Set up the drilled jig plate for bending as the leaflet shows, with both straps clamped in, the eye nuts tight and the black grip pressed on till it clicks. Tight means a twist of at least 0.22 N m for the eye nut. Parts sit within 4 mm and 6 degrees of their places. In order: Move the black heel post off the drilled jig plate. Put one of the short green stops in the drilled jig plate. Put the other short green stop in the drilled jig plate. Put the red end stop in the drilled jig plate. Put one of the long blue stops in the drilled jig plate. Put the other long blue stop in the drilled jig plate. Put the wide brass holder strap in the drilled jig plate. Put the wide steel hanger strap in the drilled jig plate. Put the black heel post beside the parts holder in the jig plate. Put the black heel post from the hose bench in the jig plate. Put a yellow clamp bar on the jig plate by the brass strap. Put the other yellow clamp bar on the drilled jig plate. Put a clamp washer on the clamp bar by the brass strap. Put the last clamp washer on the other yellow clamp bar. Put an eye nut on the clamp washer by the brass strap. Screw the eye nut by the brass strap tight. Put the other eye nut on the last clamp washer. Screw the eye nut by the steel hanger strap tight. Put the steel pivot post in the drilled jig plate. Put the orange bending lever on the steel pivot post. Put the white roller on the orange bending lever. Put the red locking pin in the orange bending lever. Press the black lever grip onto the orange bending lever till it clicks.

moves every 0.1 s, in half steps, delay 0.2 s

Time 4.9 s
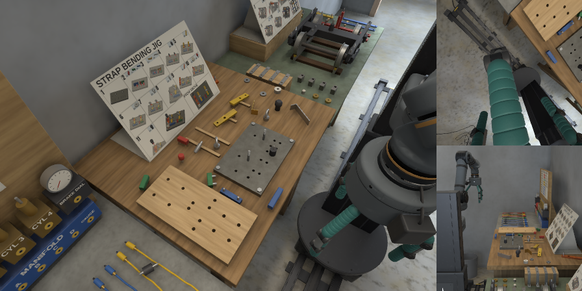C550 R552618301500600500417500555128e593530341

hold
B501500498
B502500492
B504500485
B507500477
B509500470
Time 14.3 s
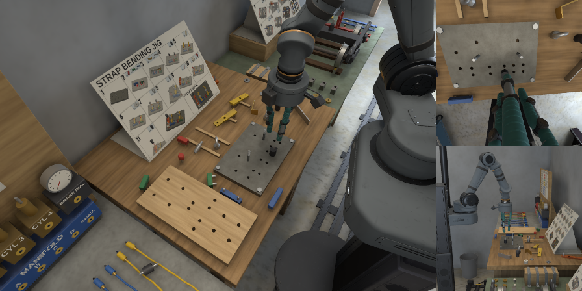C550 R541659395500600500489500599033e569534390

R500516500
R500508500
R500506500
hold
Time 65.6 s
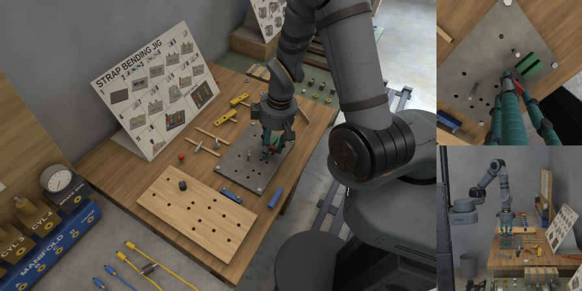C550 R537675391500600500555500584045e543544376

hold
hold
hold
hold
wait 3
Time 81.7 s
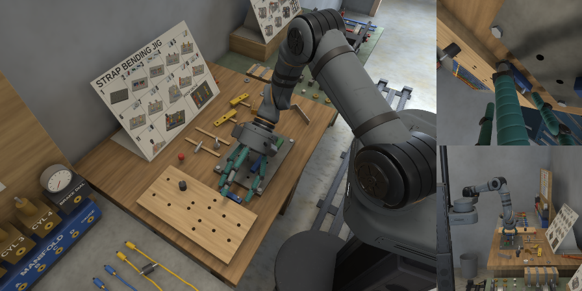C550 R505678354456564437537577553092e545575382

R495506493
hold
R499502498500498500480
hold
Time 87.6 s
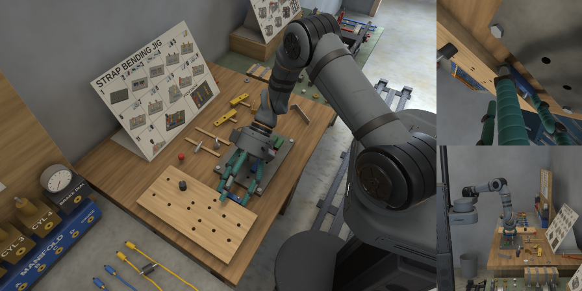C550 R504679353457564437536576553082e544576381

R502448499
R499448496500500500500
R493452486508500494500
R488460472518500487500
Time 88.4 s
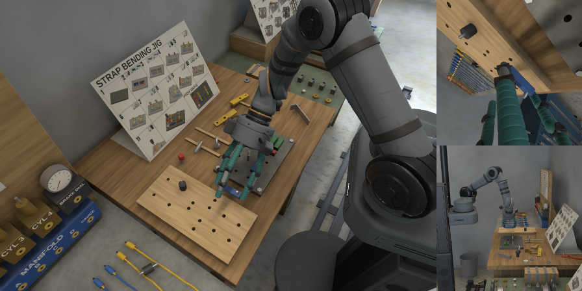C550 R501664345465579449544561565082e542552357

R479506444538500474500
R480506446538500474500
R478506450536500475500e459488409
R477504453533500477500e460502418
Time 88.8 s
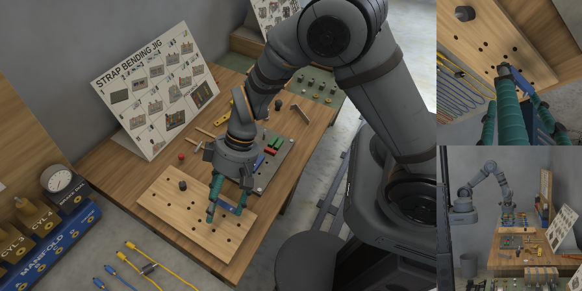C550 R496666332486597479554525580082e534544333

R480504450533500477500e465514417
R479506449537500477500
R480510450536500478500
R482520459531500481500
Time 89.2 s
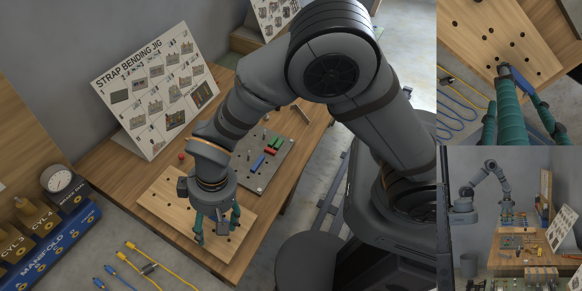C550 R491667321504600505555494583082e525548315

R489528474521502488500
R498532489509502496500
R502528499
R501518502
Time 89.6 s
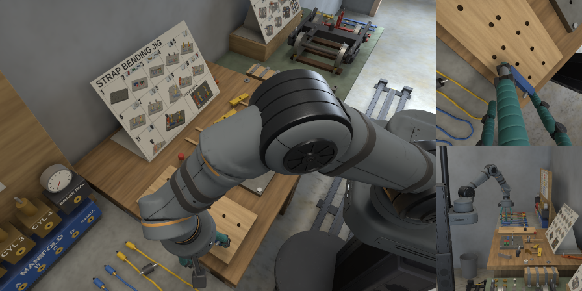C550 R488672314514597522554474580082e518558304

R500510500
R500506500
hold
hold
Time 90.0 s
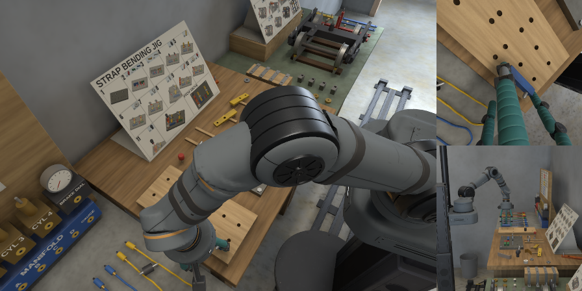C550 R488675314514597521554475580082e517560304

hold
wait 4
R499500498
R494500499500502500500
R491502501
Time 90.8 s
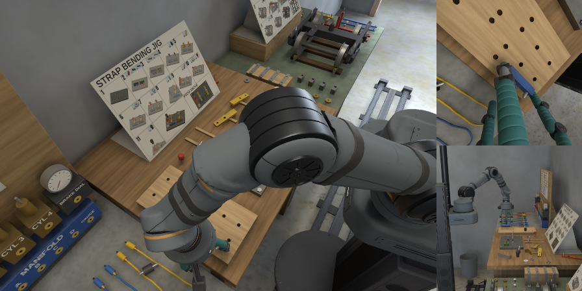C550 R488676314514597521554475580082e517560304

R497506502
R500508500
R500508500
R500510500
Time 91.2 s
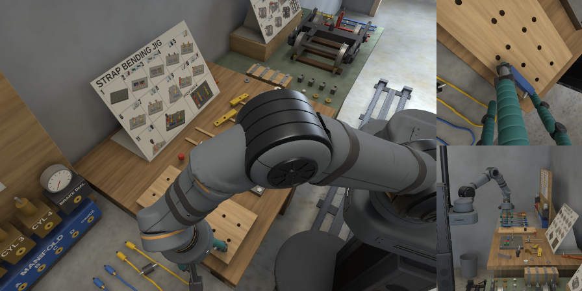C550 R487677314514597521555475580082e515561304

R500510500
R500508500
R500500500
hold
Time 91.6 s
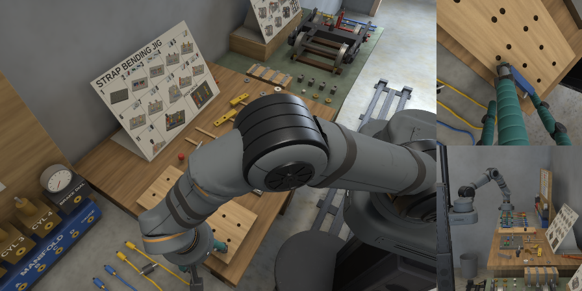C550 R487678314513597522555475580082e515562303

hold
hold
hold
hold
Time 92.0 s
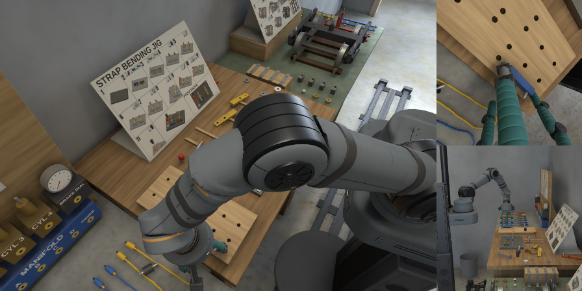C550 R487678314514597521555475580082e515562304

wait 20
R500500500500500500514
R500500500500502500508
hold
R500500500500500500500
R500498500
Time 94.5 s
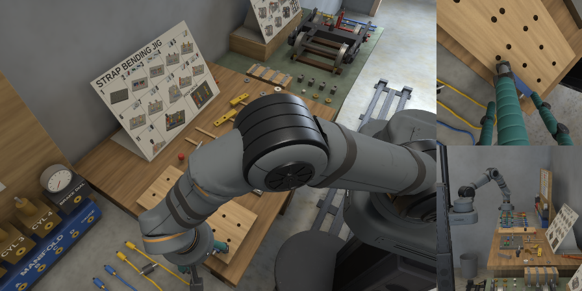C550 R487678314514597521555475579090e515562304

R500482500
R500460500
R501446502495500503500
R502442503488500508506
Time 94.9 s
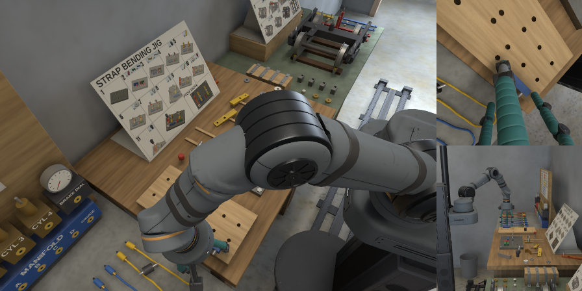C550 R487674314513597521555475580090e517559304

R505460507476500514500
R508486509466500521500
R507498510461500525500
R507496510461500525497
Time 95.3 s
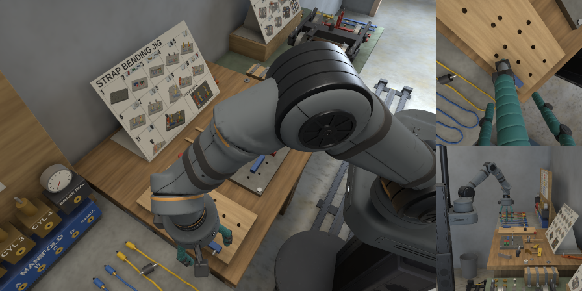C550 R488666315502600504557495582096e525547312

R506496513464500522500e535492558
R506498513465500524500
R507496510464500525500
R504494512462500526500
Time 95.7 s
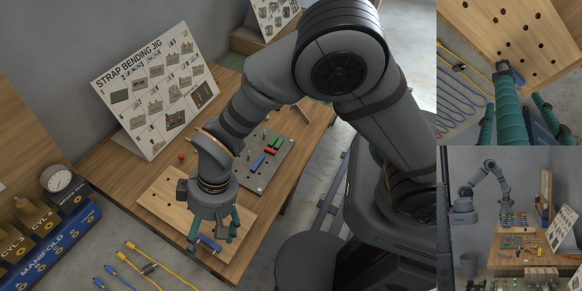C550 R490665318482595474554532578093e533545325

R502494513459500528500
R505494514459500528500
R507494514459500528500
R507494514459500528500
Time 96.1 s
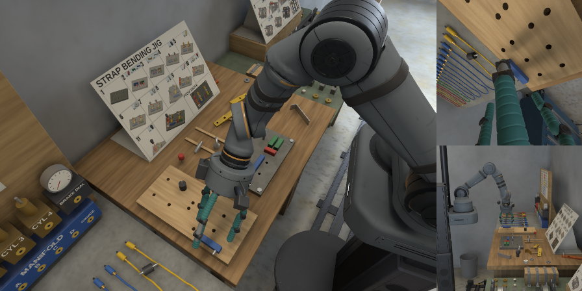C550 R491663321464577447544564563093e539553341

R507492514459500528500
R509492513459498528500
R510494515461500527500
R510500515462500526500
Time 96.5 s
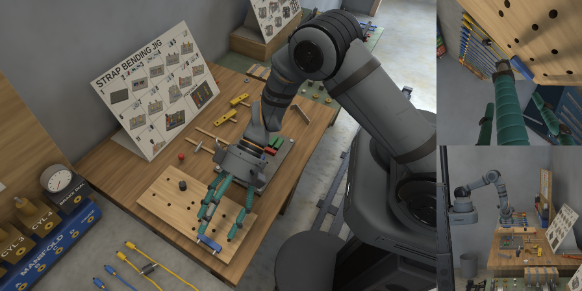C550 R493662324452552429529585543093e541568361

R510510510469500522500
R505526504481500511500
R502534499
R502528499
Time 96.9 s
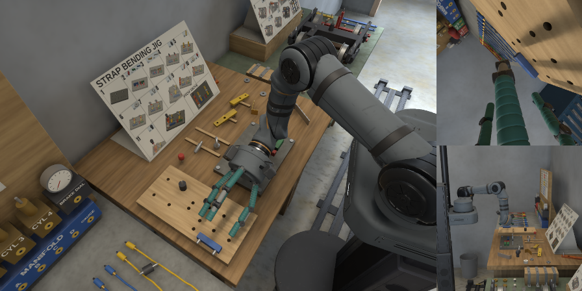C550 R495665326446526420516596521093e541587374

R500518500500500500500
R500510500
R500504500
hold
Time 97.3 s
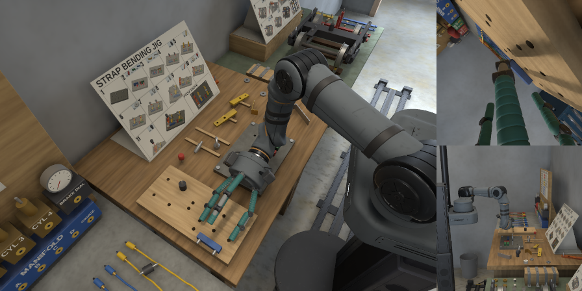C550 R495669326446526420515597521093e541592375

hold
hold
R498508489500498500500
R492514478
R490512475500498500500
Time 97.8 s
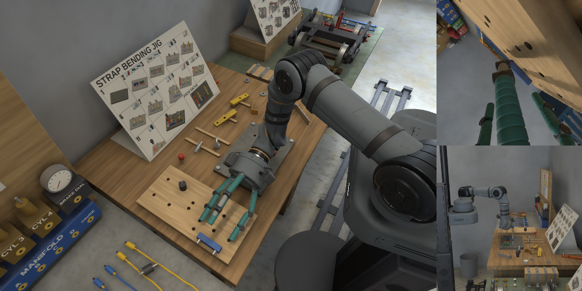C550 R495669325446526420515597521093e540592374

R491508480
R491506484e496504483
R493504486
R494502492
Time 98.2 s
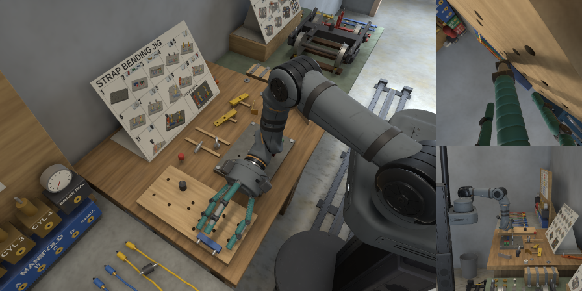C550 R492672320447526419515597521093e538594371

hold
hold
R500500500500500500480
hold
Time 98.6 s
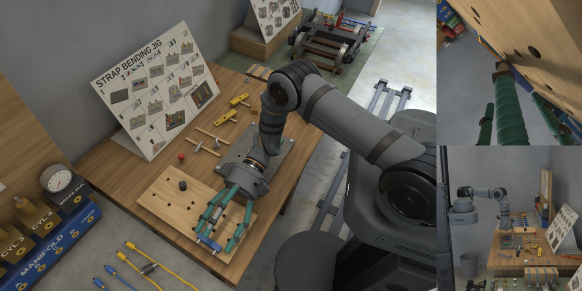C550 R492672319447526419515597521093e537595370

hold
hold
hold
hold
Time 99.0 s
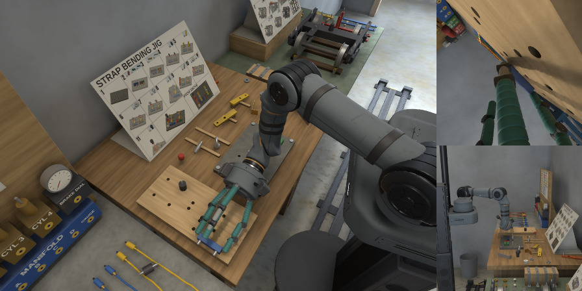C550 R492672319447526419515597521083e537595370

hold
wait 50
R500478500
R501458502503500501500
R505454504512498496500
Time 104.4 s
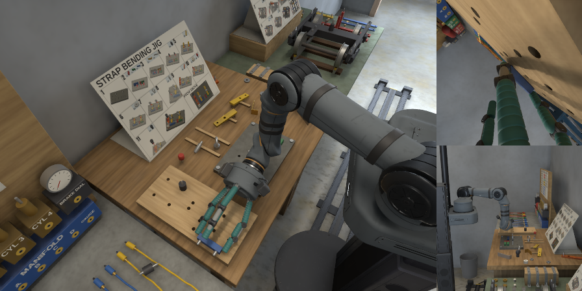C550 R492671319447526419515597521082e537593370

R507462507520498491500
R508480512533496487500
R510498515542494483500
R513504515545492481500
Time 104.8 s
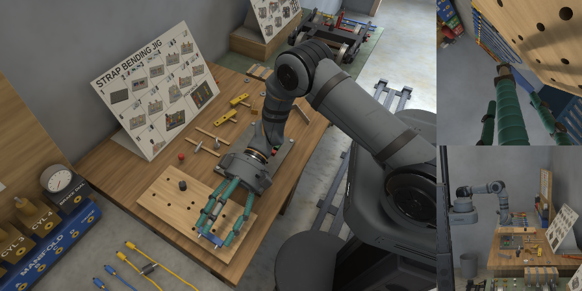C550 R493663321449539423520592534082e540574364

R513506515545492481500
R514506517545492481500
R514504517544492479500
R515504519543490478500
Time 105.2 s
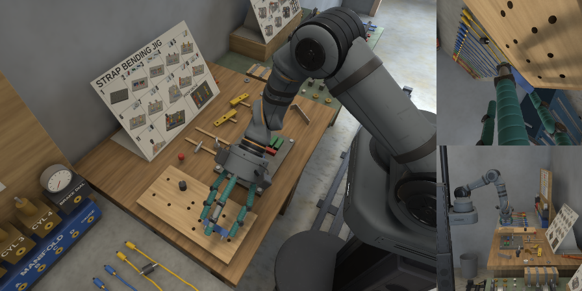C550 R495664324460569440529572564082e542557350

R515504519543488478500
R514504520543490478500
R516504520545488477500
R519502524543484478500
